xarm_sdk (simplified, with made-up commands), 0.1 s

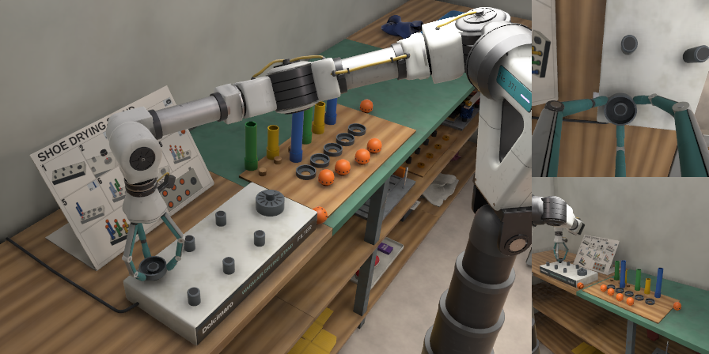R 709 -77 912, 0 1 -100, -41 91 0, 52, tips 0 -31 199, 27 16 200, -30 17 199. Base. Camera 578 773 1742, -10 -80 -58, -99 12 1
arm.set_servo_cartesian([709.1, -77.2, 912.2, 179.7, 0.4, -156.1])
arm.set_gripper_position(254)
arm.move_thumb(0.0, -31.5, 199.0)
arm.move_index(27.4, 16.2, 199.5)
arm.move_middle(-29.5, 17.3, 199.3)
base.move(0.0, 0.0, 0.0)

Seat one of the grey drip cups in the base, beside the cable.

arm.set_servo_cartesian([708.6, -76.8, 904.9, 179.8, 0.4, -156.1])
arm.set_gripper_position(183)
arm.move_thumb(0.0, -21.0, 196.7)
arm.move_index(13.6, 7.5, 196.1)
arm.move_middle(-15.6, 8.5, 195.5)
base.move(0.0, -0.1, 0.0)
